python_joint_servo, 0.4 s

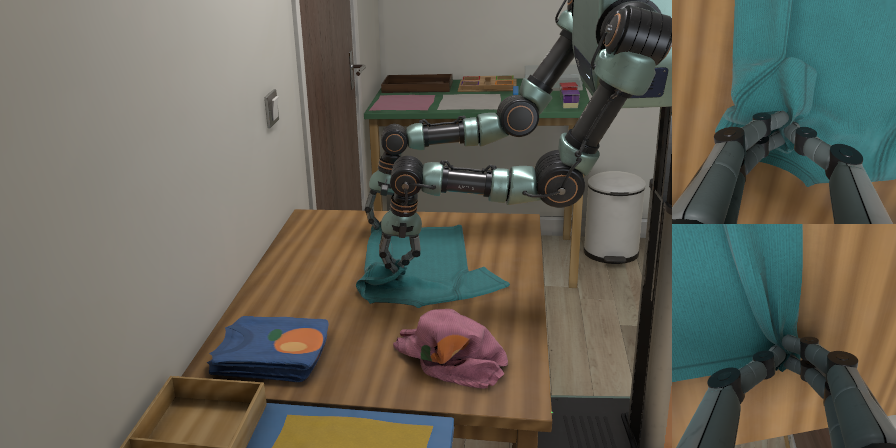R joints 28 -7 59 -4 -75 2, 611 -161 33, 21 6 -98, 98 1 21, 0, tips 0 -7 146, 12 6 147, -12 6 147. L joints 18 -8 79 1 -89 8, 548 143 60, 14 -16 -98, -99 -12 -12, 0, tips 0 8 145, 12 -3 147, -12 -5 147. Torso joints 826. Base. Camera 435 1749 861, 14 -91 -39, -99 -12 -7
right.servo_j([0.494, -0.125, 1.024, -0.065, -1.308, 0.038])
right.gripper.move(0.000)
right.move_thumb(0.000, -0.007, 0.146)
right.move_index(0.012, 0.006, 0.147)
right.move_middle(-0.012, 0.006, 0.147)
left.servo_j([0.311, -0.141, 1.378, 0.019, -1.545, 0.141])
left.gripper.move(0.000)
left.move_thumb(0.000, 0.008, 0.145)
left.move_index(0.012, -0.003, 0.147)
left.move_middle(-0.012, -0.005, 0.147)
torso.move(0.826)
base.move(0.000, 0.000, 0.000)

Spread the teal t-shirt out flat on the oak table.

right.servo_j([0.591, -0.124, 0.861, -0.076, -1.351, 0.050])
right.move_thumb(0.000, 0.018, 0.132)
right.move_index(0.012, -0.013, 0.137)
right.move_middle(-0.012, -0.012, 0.137)
left.servo_j([0.331, -0.134, 1.285, 0.021, -1.583, 0.173])
left.move_thumb(0.000, -0.015, 0.132)
left.move_index(0.012, 0.016, 0.136)
left.move_middle(-0.012, 0.014, 0.137)
